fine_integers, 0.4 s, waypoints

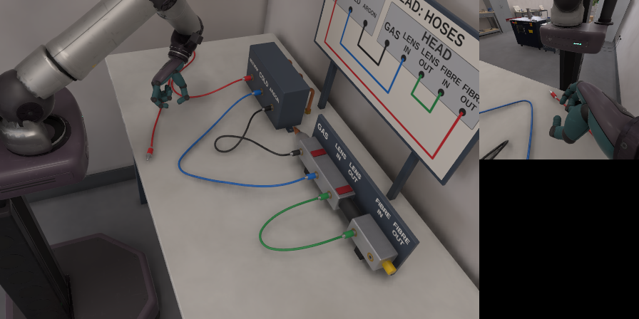R 402 127 101, 9 -58 -81, -99 -15 0, 15, tips 17 26 106, 17 68 108, 6 44 74, -10 40 66, -22 40 60. Base. Camera 190 -749 874, 31 60 -74, 93 -36 9
40197,12667,10073,20160,-17383,6537,1489,1699,2586,10632,1713,6776,10767,639,4374,7419,-980,3989,6616,-2155,3950,5955,0,0,0

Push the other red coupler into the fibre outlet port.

33567,8835,5234,14342,-20713,5275,1486,1755,2577,10670,1666,6755,10761,639,4379,7434,-983,3982,6617,-2137,3952,5961,-1,2,1
